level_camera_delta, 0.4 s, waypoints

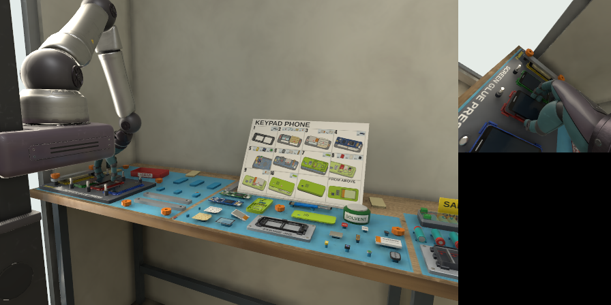R -453 282 1063, 0 100 0, -89 0 45, 48, tips 14 16 125, 24 78 125, 6 79 125, -10 41 59, -22 40 54. Base. Camera 1130, 0 17 99, 100 -2 0

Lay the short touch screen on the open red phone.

R500516499500501500485t502507499i499497499m500497499r500499501l500500501 B500500500
